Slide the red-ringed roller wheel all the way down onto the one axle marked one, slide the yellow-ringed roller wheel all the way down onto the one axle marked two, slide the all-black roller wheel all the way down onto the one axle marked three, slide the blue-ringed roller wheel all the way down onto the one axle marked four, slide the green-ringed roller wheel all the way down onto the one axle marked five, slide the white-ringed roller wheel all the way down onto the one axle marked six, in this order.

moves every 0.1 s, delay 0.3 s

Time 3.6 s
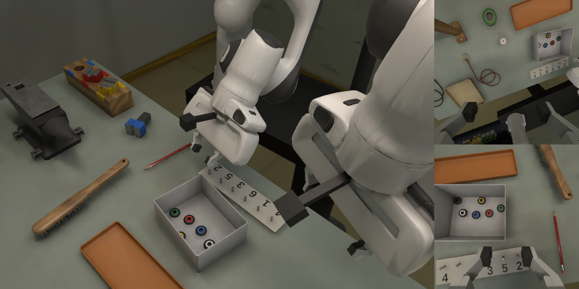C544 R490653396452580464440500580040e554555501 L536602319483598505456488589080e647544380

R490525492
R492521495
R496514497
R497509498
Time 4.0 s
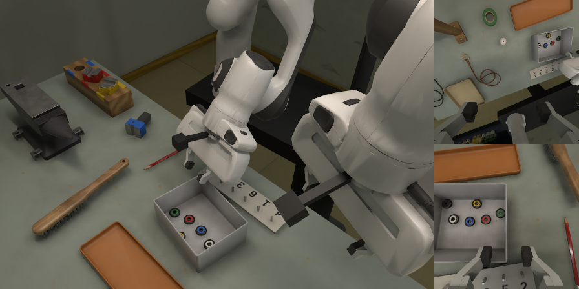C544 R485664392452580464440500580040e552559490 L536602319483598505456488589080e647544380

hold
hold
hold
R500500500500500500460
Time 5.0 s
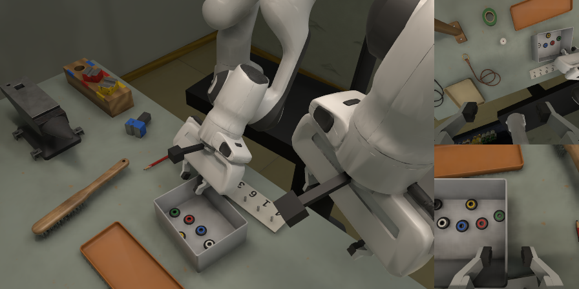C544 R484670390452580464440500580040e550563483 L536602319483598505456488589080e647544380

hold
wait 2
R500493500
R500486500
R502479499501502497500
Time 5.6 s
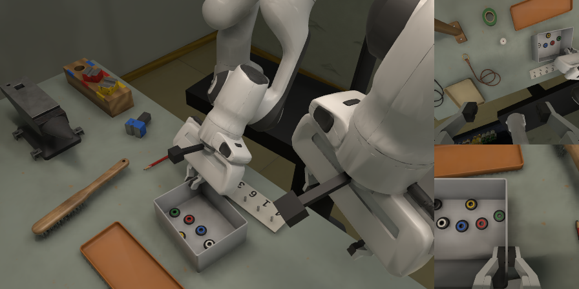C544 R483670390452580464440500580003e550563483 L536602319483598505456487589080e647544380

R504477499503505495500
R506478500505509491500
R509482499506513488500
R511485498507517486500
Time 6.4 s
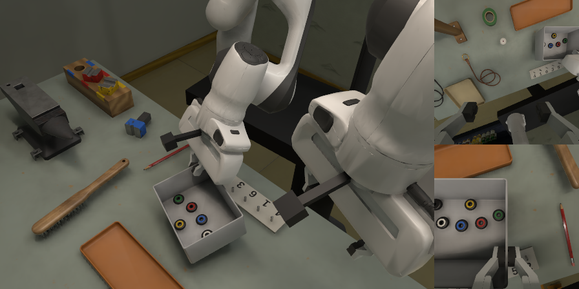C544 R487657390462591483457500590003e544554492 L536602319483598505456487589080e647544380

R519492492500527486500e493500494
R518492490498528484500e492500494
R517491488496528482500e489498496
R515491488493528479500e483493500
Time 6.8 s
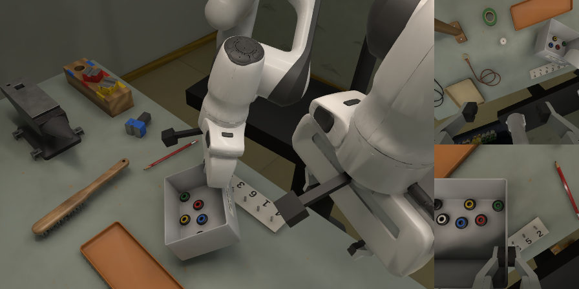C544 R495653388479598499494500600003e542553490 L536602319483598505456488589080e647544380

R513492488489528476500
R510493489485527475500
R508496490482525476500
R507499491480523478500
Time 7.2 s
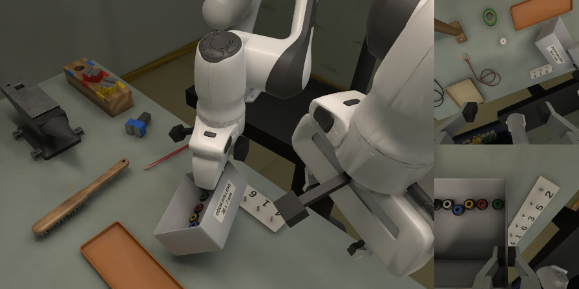C544 R503649383506600498537500593003e538553488 L536602319483598505456488589080e647544380

R505502493479521479500
R503507496479518482500
R502512498480515485500
R500514502481511487500
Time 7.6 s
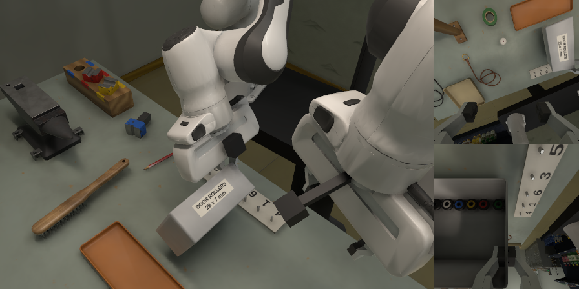C544 R507647379533590471567500574003e529548492 L536602319483598505456488589080e647544380

R497514506483507489500
R493513509485503491500
R494512510488501493500e494502493
R493509511490500494500
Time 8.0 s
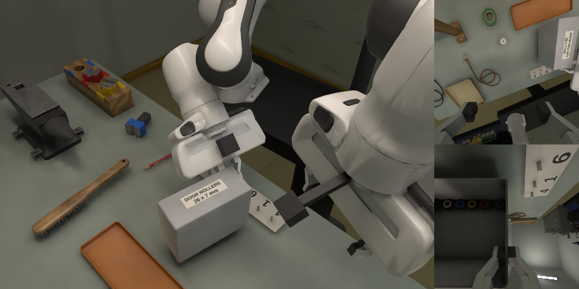C544 R509652377543561433584500554003e526548491 L536602319483598505456487589080e647544380

R494506510490500494500
R494505510490500495500
R494504509490500495500
R495502509490500494500
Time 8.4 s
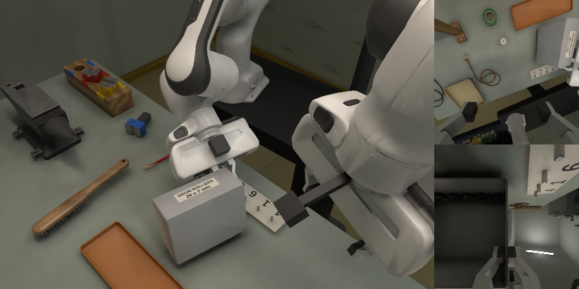C544 R506656380547541422586500551003e524549488 L536602319483598505456488589080e647544380

R495501509490500494500
R495502508491500495500
R496503507492499496500
R498502503493500496500
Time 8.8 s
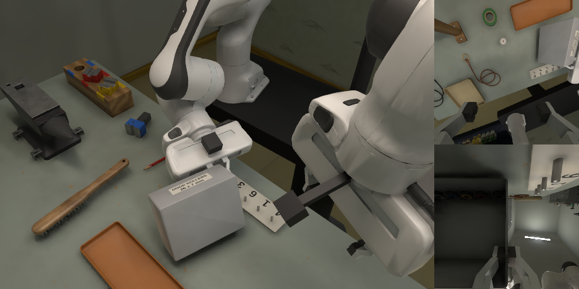C544 R504658384549525417586500551003e524551485 L536602319483598505456488589080e647544380

R499501501495500497500
hold
hold
R500500500
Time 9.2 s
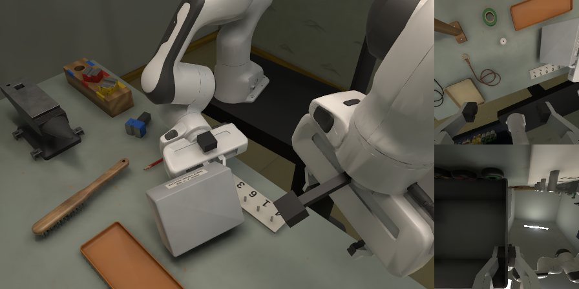C544 R503659387551513415586500551003e523554480 L536602319483598505456488589080e647544380

hold
R501500499
R503500496
R505499492
R507497488500500501500e501500500
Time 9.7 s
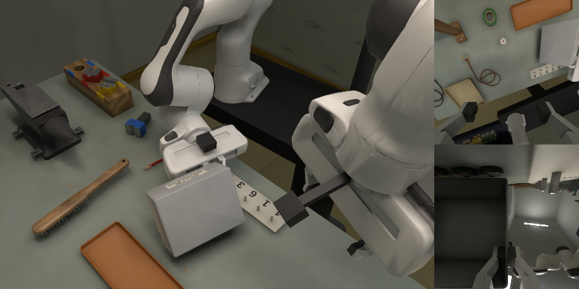C544 R502659387551509415586499551003e523555479 L536602319483598505456488589080e647544380

R508494486501500502500e500497504
R508485485505500504500
R507476488508499506500
R498473502512495509500
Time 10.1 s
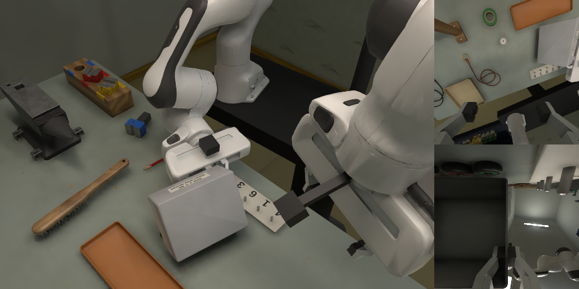C544 R505659384551509415586500551003e524555478 L536602319483598505456488589080e647544380

R486475517515490511500 L499501501500500500462
R478479525517486513500 L496505506499500501500
R478483527518484515500 L493510512499501502500
R478485526517484517500 L492514516498501502500
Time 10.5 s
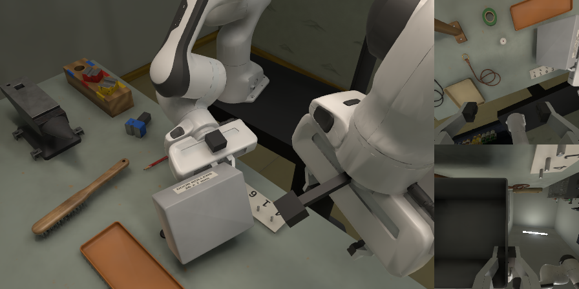C544 R507651379552521417585500553003e522548488 L536602319483598505456487589080e647544379

R478485525515485518500 L490516518498501503500
R479486524514485518500e472495531 L489517520498501503500
R479487525513484519500e479498528 L488520522498501504500
R480487527512483520500e484499526 L486524525497502505500
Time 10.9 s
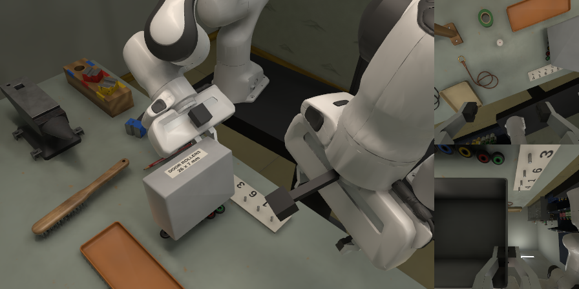C544 R497642392560556443570499572003e508541505 L534606323481598504457488589080e647544380

R477488530511482522500 L484526527497502505500
R473490534511480526500 L482529531496502505500e489497509
R469493538511478529500 L480532534496502506500e483497513
R467498542509476531500 L478535537496502506500e477497515
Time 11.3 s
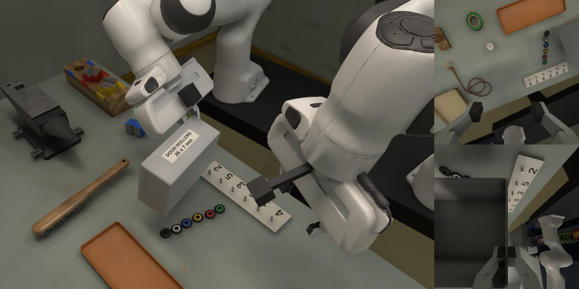C544 R487636403551581470550500586003e498540517 L528615333476597501459489591055e647543382

R466502542507475532500 L478536535495502506500e475500512
R466505542504476531500 L479535535495502507500e477504499
R466508541501477529500 L479536534495502507500e479509485
R466511538499478526500 L478538533496502507500e475513479
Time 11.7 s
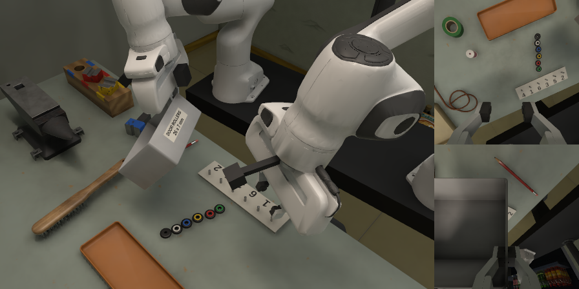C544 R476632416523597492524502597003e494540530 L520627346470595497463491592042e639542387

R466511536497479523500e497513543 L478538533496503506500e469514486
R468511534496480520500e495516543 L479539532495503506500e463516494
R469512532494482517500e499517540 L478539531495502506500
R474510527494484514500e500517534 L483536524496502505500
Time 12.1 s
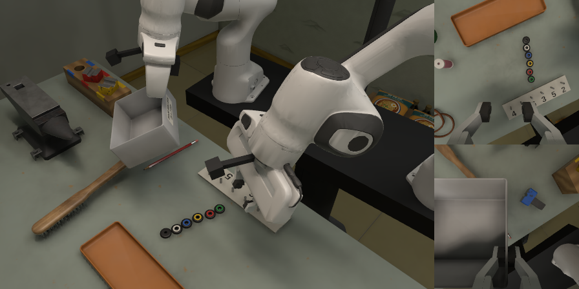C544 R459635436475597494482502598003e495542547 L510645362460591491466495594042e629546382

R476509524495485511500 L486530516497502504500
R479506519496487508500 L490523510498502503500
R483505514496491506500 L494518504499501502500
R488503510497495503500 L496510501
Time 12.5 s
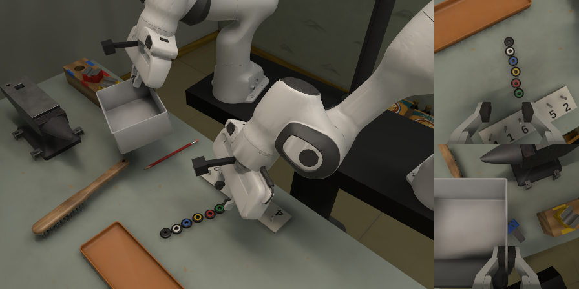C544 R445640449455586476455501589003e494550565 L501662375453587486469499595042e613553381

R493501507499497501500 L498505500
hold
hold
L500500499499500501500
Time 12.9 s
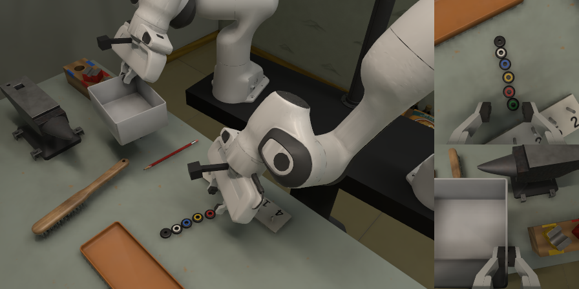C544 R438642456452580464441500581003e495553570 L497669378450585485471500596042e605558381

R500500500500499500500 L500500500
L500499500500500500500
R500500500499500500500
hold
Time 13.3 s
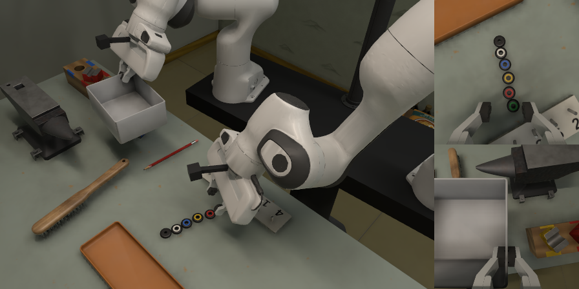C544 R437642457452580464440500580003e495553571 L497670378449585484471500596042e605558381

hold
L496507500
L493515501
L493520501
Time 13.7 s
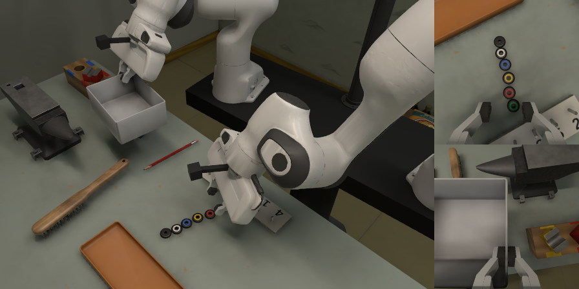C544 R437643457452580464440500580003e495553571 L497670378449585484471500596042e605558381

L495519501
L497517500
L499513500500501500500
L500508501
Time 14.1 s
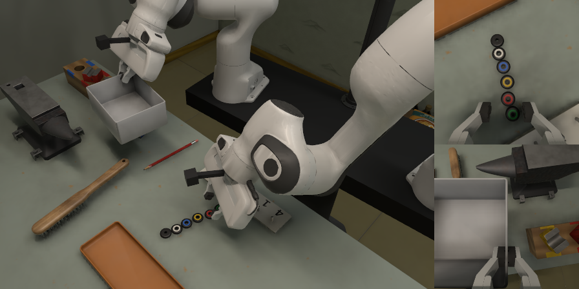C544 R437643457452580464440500580003e495553571 L495675378449585485471500596042e601562380

L500504500
L500501500
hold
hold
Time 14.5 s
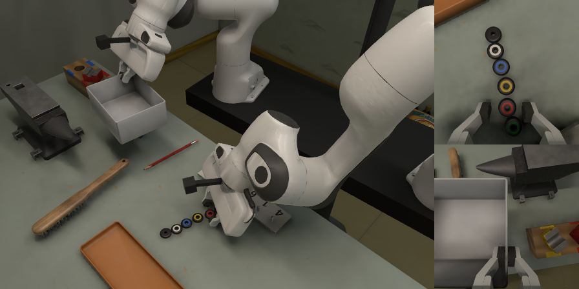C544 R437643457452580464440500580003e495553571 L494681378449585485471500596042e597566378

L500500500500500500460
L500501500500500500460
L500501500500500500460
L500501500500500500466
hold
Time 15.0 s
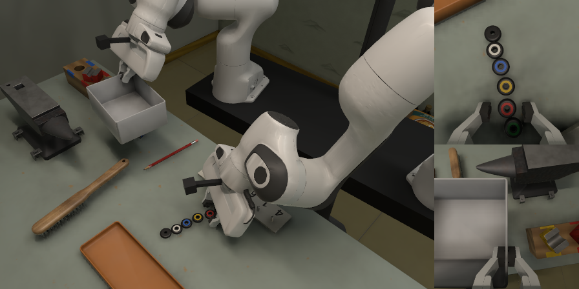C544 R437643457452580464440500580003e495553571 L494682378449585485471500596042e597566378

hold
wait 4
L502493500500501500500
L505485501500503500500
L512479501500505500500
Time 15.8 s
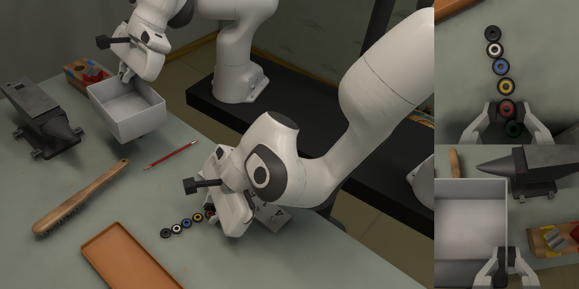C544 R437643457452580464440500580003e495553571 L494682378449585485471500596025e597566378

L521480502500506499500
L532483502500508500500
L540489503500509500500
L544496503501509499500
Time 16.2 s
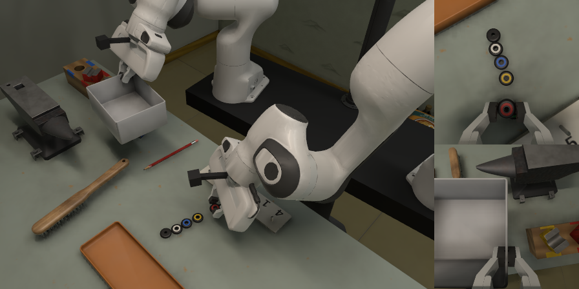C544 R437643457452580464440500580003e495553571 L498675379449585488477500597025e601562379

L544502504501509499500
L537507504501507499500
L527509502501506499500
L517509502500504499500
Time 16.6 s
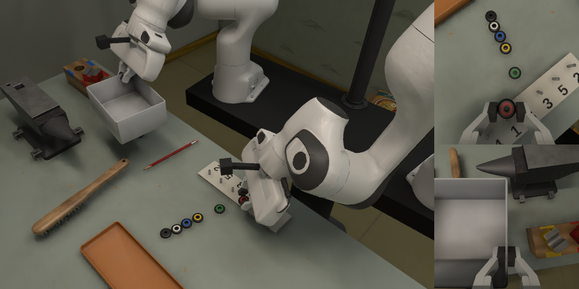C544 R437643457452580464440500580003e495553571 L515670380447585494490500599025e611554382

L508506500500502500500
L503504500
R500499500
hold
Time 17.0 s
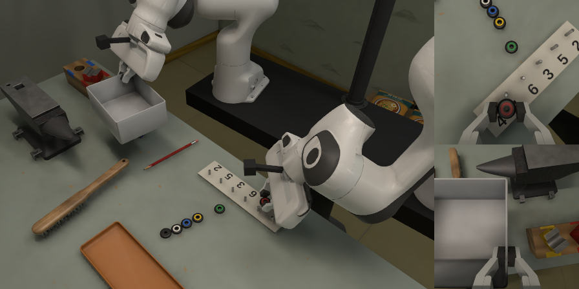C544 R437643457452580464440500580003e495553571 L525673381447585498497500600025e618553375

hold
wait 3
L495502500500500506500
L489502500500500512500
L489500497500500510500
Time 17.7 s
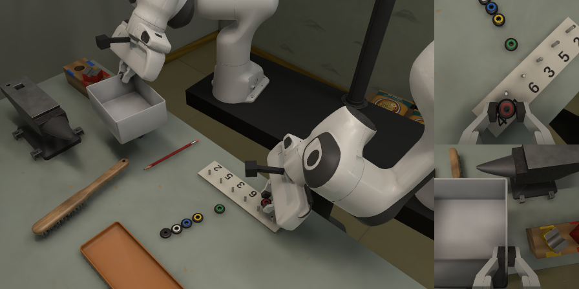C544 R437642457452580464440500580003e495553571 L526674381447585499498500600025e618554374

L492500499
L496503501
L500505499
L500504500
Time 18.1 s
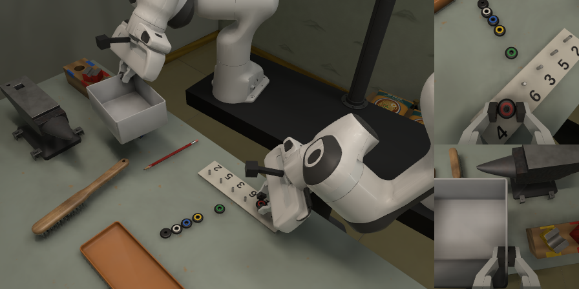C544 R437642457452580464440500580003e495553571 L523675380438578498498500600025e622559363

L500504501
L500504500
hold
hold
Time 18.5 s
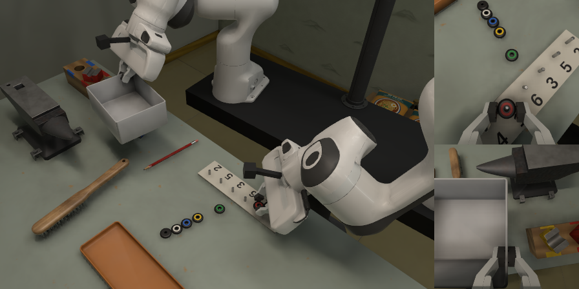C544 R437642457452580464440500580003e495553571 L522676380437578498498500600025e621561362

hold
L500503500
L500506500
L500506500
L500504500500500500510
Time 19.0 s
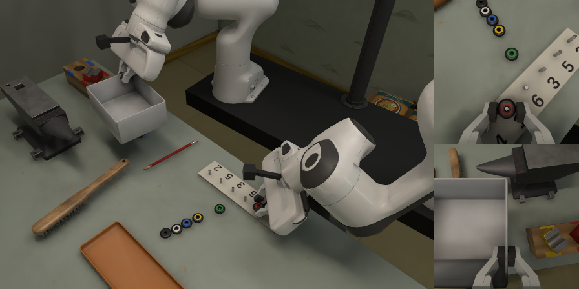C544 R437642457452580464440500580003e495553571 L522677381437578498498500600025e621561361

hold
L500501500
hold
hold
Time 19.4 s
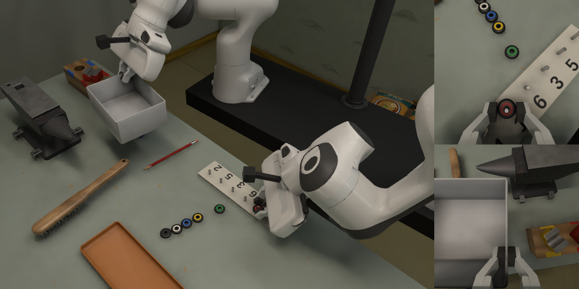C544 R437642457452580464440500580003e495553571 L522679381437578498498500600025e621563359

hold
L498493500501498499500
L495485499501496498508
L487480498500495498500
L478481498500494497500
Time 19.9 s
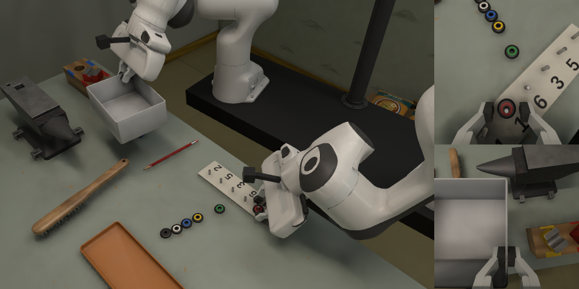C544 R437642457452580464440500580003e495553571 L522680381437578499498500600034e621563359

L468486497501492496500
L460490496500492496500
L457497494500491497500e476507514
L456503495500490497500e479514500
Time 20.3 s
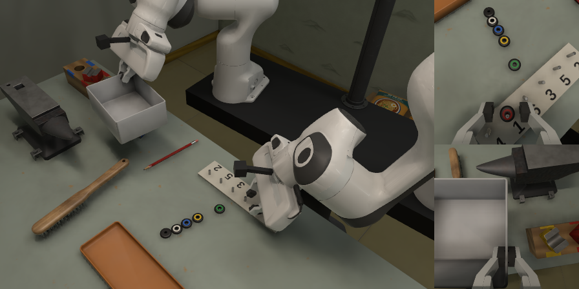C544 R437642457452580464440500580003e495553571 L516672380440580495490499600042e617557370

L466509496500492497500
L476509498499494499500
L487507498499496500500
L494506499500498500500
